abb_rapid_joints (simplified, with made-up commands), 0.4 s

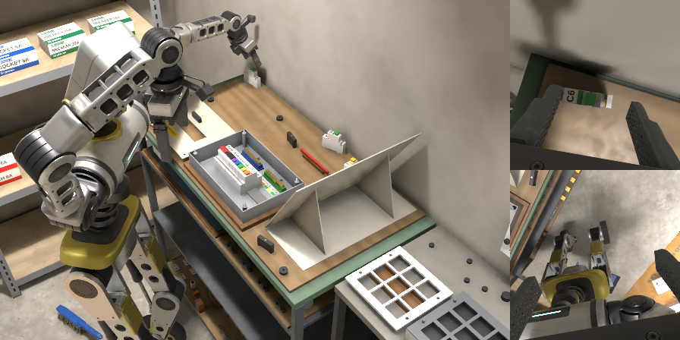R joints 168 28 -122 80 -27 115 -133, 298 -167 533, 0 0 -100, 0 -100 0, 110. L joints 66 97 -80 43 103 -57 -6, 249 834 131, 27 34 -90, 76 -66 -2, 64. Torso joints 468. Base. Camera 664 -1083 1281, -16 74 -66, 98 19 -3
T_ROB_R: MoveAbsJ [168.1,27.8,-122.0,80.3,-27.3,114.7,-133.3], v10, fine, tool0;
T_ROB_R: g_MoveTo 110.0;
T_ROB_L: MoveAbsJ [65.8,96.5,-79.5,43.2,103.1,-56.7,-5.5], v10, fine, tool0;
T_ROB_L: g_MoveTo 64.0;
Set_torso [467.8];
Set_base [0.0,0.0,0.0];

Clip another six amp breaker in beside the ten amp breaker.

T_ROB_R: MoveAbsJ [168.0,27.7,-122.0,80.2,-27.3,114.7,-133.3], v10, fine, tool0;
T_ROB_L: MoveAbsJ [65.1,91.0,-82.4,31.8,109.9,-54.7,-10.6], v150, fine, tool0;
